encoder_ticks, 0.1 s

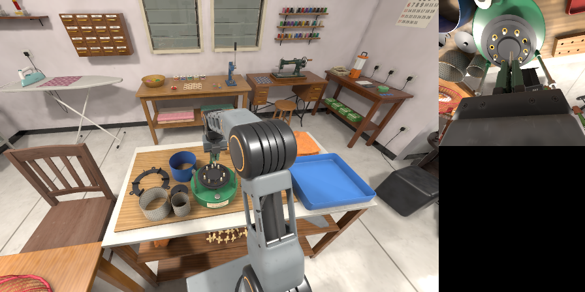R joints 1 24 93 -1 63 8, 536 -8 234, 0 -1 -100, -14 -99 1, 6. Torso joints 507. Base. Camera 21 140 744, 73 -24 -64, -31 -95 0
2057,2320,3107,2040,2765,2138,6,507,0,0,2048

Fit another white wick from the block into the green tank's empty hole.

2003,2345,3090,2048,2761,2187,0,506,0,0,2048
